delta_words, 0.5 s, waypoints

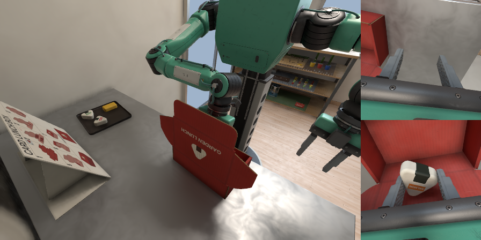R 94 428 416, -18 97 -18, 73 0 -68, 54. L 376 385 313, -24 97 -5, 70 13 -70, 60. Base. Camera 570, 0 62 79, 100 0 0

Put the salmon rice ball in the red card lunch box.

R right 32 down 54 near 46 tipaway 0 close 1 L right 0 tipaway 0 B500500500
